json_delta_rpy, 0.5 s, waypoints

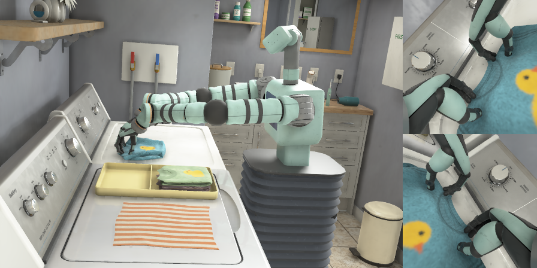R 679 -64 -3, 2 1 -100, 94 34 2, 20, tips 12 23 105, 17 55 106, 3 56 106. L 678 54 -3, 1 -1 -100, -94 34 -2, 20, tips 12 -23 105, 18 -56 106, 4 -56 105. Base. Camera 573 1702 529, -11 -96 -26, -99 9 8

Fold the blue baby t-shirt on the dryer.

{"right": {"position": {"x": -3.8, "y": -0.6, "z": -3.2}, "rotation": {"roll": 0.0, "pitch": -0.1, "yaw": 0.0}, "grip": 0.00, "thumb": {"thumb_x": 0.7, "thumb_y": 10.2, "thumb_z": 0.0}, "index": {"index_x": 0.0, "index_y": -13.4, "index_z": -0.7}, "middle": {"middle_x": 0.0, "middle_y": -11.9, "middle_z": -0.8}}, "left": {"position": {"x": -4.4, "y": 0.9, "z": -3.1}, "grip": 0.01, "thumb": {"thumb_x": 0.7, "thumb_y": -8.9, "thumb_z": 0.1}, "index": {"index_x": 0.1, "index_y": 14.0, "index_z": -0.6}, "middle": {"middle_x": 0.0, "middle_y": 9.6, "middle_z": 0.1}}, "base": {"forward": 0.0, "left": 0.2, "turn_left": 0.0}}
